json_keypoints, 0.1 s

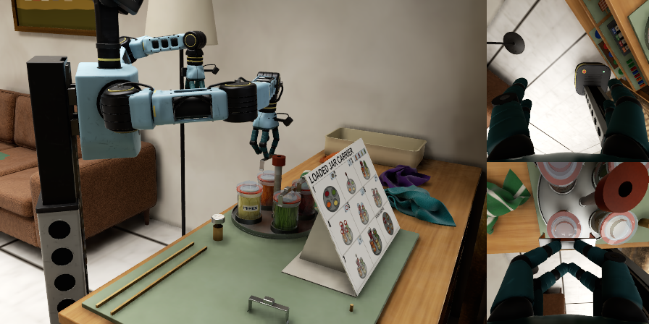R 512 -34 204, -2 -1 -100, -78 -63 2, 16, tips 18 -16 130, 19 16 130, -19 6 127, -19 -6 127. L 364 326 309, 0 0 -100, 0 -100 0, 112, tips 19 66 131, 19 -66 131, -19 -66 131, -19 66 131. Base. Camera 18 -1311 611, 30 90 -31, 95 -31 3
{"right": {"points": [514.5, -33.6, 323.7, 526.4, -23.0, 203.5, 498.4, -45.7, 204.1], "thumb": [18.4, -16.3, 129.7], "index": [18.6, 15.9, 130.3], "middle": [-18.6, 5.5, 126.8], "ring": [-18.6, -5.6, 126.8]}, "left": {"points": [364.0, 325.8, 429.0, 363.7, 259.9, 309.0, 363.7, 391.6, 309.0], "thumb": [18.6, 66.1, 131.0], "index": [18.6, -66.1, 131.0], "middle": [-18.6, -66.1, 131.0], "ring": [-18.6, 66.1, 131.0]}, "base": [0.0, 0.0, 0.000]}

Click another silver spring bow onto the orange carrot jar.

{"right": {"points": [519.7, -29.1, 304.1, 527.5, -22.4, 184.1, 511.1, -36.2, 184.2], "thumb": [18.4, -1.5, 123.8], "index": [18.6, -7.2, 119.8], "middle": [-18.6, -6.5, 120.1], "ring": [-18.6, 6.4, 120.1]}, "left": {"points": [363.7, 325.5, 429.1, 363.5, 259.6, 309.2, 363.5, 391.3, 309.1]}, "base": [0.0, -0.1, 0.000]}
